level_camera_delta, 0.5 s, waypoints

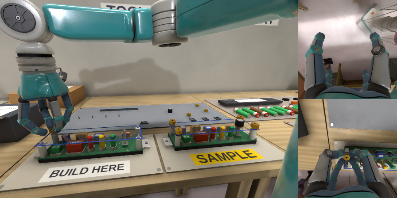R -224 148 261, -1 100 0, 82 1 -57, 17, tips 0 -16 123, 13 0 122, 0 14 122, -19 0 123. L -446 -91 -215, 0 100 0, 70 0 72, 126, tips 0 73 123, 73 0 123, 0 -73 123, -73 0 123. Base. Head -46 17. Camera 1057, 0 29 96, 100 0 0

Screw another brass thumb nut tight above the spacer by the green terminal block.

R544474521500500500505t500498500i505500501m500503501r501500501 L500499500500500500500 B500500500
